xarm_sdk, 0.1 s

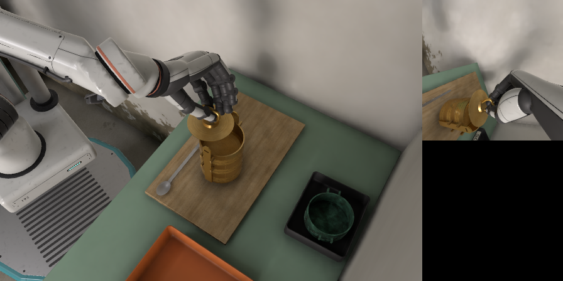R 506 382 225, 42 28 -86, -55 84 0, 0, tips 22 58 176, 30 75 177, 6 74 178, -18 70 173, -39 73 155. Base. Camera 902 65 908, -42 33 -84, 65 76 -3
arm.set_servo_cartesian([505.9, 382.4, 225.4, -179.8, 30.3, -146.6])
arm.set_gripper_position(0)
arm.move_thumb(21.7, 58.4, 176.0)
arm.move_index(29.8, 74.7, 177.4)
arm.move_middle(6.1, 73.7, 178.2)
arm.move_ring(-18.1, 70.0, 172.8)
arm.move_little(-39.0, 73.0, 155.1)
base.move(0.0, 0.0, 0.0)

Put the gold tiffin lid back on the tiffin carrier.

arm.set_servo_cartesian([519.4, 386.2, 215.3, -179.8, 30.2, -146.8])
arm.move_thumb(20.9, 68.7, 172.4)
arm.move_index(29.3, 69.1, 175.4)
arm.move_middle(5.8, 68.9, 176.1)
arm.move_ring(-18.1, 69.9, 172.8)
arm.move_little(-38.9, 72.9, 155.1)
base.move(0.1, 0.0, 0.0)
